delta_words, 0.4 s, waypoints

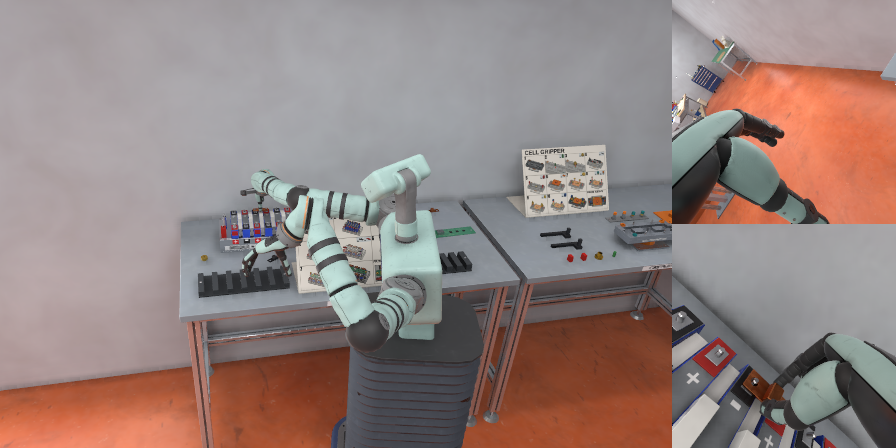R -262 1168 2024, 0 100 4, -15 -4 99, 8, tips 13 24 104, 13 51 105, 6 37 53. L -132 831 1129, 0 100 0, 100 0 -4, 81, tips 13 10 103, 18 -89 104, 3 -90 105. Base. Camera 1287, 2 52 85, 100 -4 0

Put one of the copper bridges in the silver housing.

R down 4 close 8t501511496i502488496m500500500 L right 0 tipaway 0 B500500500
